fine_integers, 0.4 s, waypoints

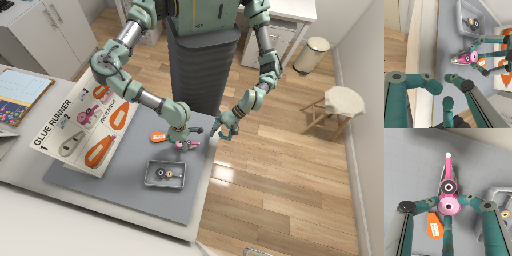R 503 -245 60, 1 1 -100, 67 -74 0, 41, tips 0 -27 146, 26 15 146, -24 14 146. L 521 -92 88, 10 -66 -74, 11 -74 67, 9, tips 0 0 147, 16 -9 108, -16 -9 108. Base. Camera 864 -320 859, -46 16 -87, 29 96 3
50344,-24527,6015,-29249,-11250,-158,4057,0,-2707,14571,2605,1486,14590,-2411,1382,14566,52107,-9232,8756,24053,1860,697,877,0,-3,14686,1619,-924,10791,-1605,-915,10787,0,0,0

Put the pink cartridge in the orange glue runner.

50263,-24610,4202,-29179,-11163,-179,2706,0,-1271,13957,571,359,13654,-538,301,13696,52126,-9251,8747,24036,1752,698,860,0,-50,14674,1582,-874,10857,-1647,-939,10873,11,31,12
